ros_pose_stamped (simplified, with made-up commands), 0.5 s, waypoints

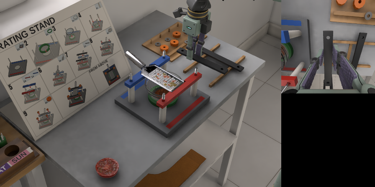R 605 80 91, 0 0 -100, 34 -94 0, 23. Base. Camera -204 772 882, 63 -38 -68, -51 -86 0
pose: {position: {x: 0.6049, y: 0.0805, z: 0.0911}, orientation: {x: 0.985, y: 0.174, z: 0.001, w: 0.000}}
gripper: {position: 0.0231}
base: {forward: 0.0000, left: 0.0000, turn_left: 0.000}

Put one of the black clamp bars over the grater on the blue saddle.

pose: {position: {x: 0.5983, y: 0.1497, z: 0.1713}, orientation: {x: 0.916, y: 0.401, z: -0.001, w: -0.002}}
gripper: {position: 0.0000}
base: {forward: -0.0002, left: 0.0002, turn_left: 0.000}
